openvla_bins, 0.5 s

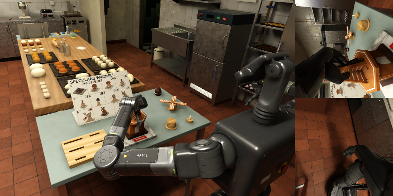R 714 60 1356, -32 82 47, 93 38 -3, 86, tips 15 -4 125, 24 98 125, 7 97 126, -10 40 66, -22 39 59. L -64 59 1163, -38 26 89, -83 31 -45, 23, tips 15 -27 124, 24 -65 125, 6 -66 126, -10 -41 62, -21 -40 56. Base. Camera 812, 4 -88 -48

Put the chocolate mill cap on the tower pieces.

128 128 128 128 128 128 228 128 128 128 128 128 128 128 128 128 128 128 128 128 128 128 130 124 121 126 128 127 60 128 127 128 128 128 128 128 128 128 128 128 130 128 128 130 128 128 128
